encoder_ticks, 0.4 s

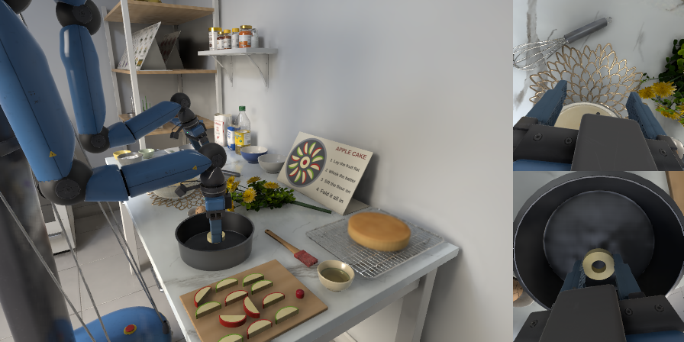R joints -18 1 96 0 -97 18, 425 -101 52, 0 0 -100, 0 -100 0, 45. L joints 25 -8 122 0 -91 0, 420 377 156, 35 16 -92, 43 -90 0, 94. Torso joints 729. Base. Camera 382 -851 502, 20 92 -34, 98 -21 0
1839,2059,3145,2048,942,2257,45,2338,1954,3435,2050,1015,2051,94,729,0,0,2048

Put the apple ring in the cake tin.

1839,2061,3082,2048,1002,2257,55,2337,1954,3435,2050,1015,2051,94,729,0,0,2048
